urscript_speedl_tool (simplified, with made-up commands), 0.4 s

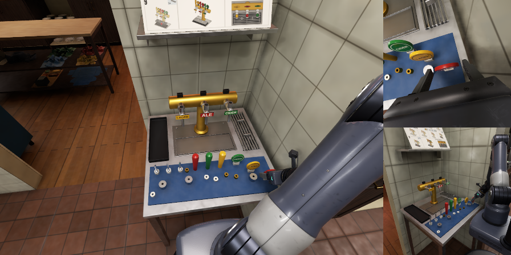R 342 686 360, -8 83 55, 99 0 13, 75. Base. Head -8 47. Camera 756, 0 74 68, 100 0 0

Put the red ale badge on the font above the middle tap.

speedl(in_tool([0.000, -0.001, 0.023, 0.00, 0.00, 0.00]), a=5)
rq_move(81)
set_base([0.000, 0.000, 0.000])
set_head([0.00, 0.00])
